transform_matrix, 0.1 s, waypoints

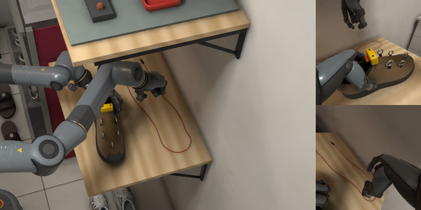R 753 -33 162, -1 -2 -100, 96 28 -2, 17, tips 17 23 107, 26 69 109, 6 44 75, -13 40 66. L 607 9 66, -6 -41 -91, -99 16 0, 58, tips 16 -11 124, 27 -83 125, 6 -87 124, -16 -90 121. Camera 323 -1005 1558, 25 53 -81, 93 -36 5
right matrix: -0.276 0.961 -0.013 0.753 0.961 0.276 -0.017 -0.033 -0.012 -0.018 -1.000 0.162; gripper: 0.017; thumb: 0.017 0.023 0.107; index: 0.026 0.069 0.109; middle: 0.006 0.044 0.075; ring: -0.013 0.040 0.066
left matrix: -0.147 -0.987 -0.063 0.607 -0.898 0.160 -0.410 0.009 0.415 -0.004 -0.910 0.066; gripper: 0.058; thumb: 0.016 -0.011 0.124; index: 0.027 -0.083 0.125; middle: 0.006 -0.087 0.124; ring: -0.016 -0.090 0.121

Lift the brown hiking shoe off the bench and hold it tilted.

right matrix: -0.277 0.961 -0.009 0.751 0.961 0.277 -0.018 -0.032 -0.014 -0.014 -1.000 0.160; thumb: 0.017 0.023 0.108; middle: 0.006 0.044 0.074; ring: -0.013 0.041 0.067
left matrix: -0.157 -0.986 -0.064 0.603 -0.896 0.169 -0.411 0.011 0.416 -0.008 -0.909 0.081; gripper: 0.044; thumb: 0.021 -0.059 0.108; index: 0.024 -0.052 0.118; middle: 0.006 -0.070 0.121; ring: -0.017 -0.083 0.121
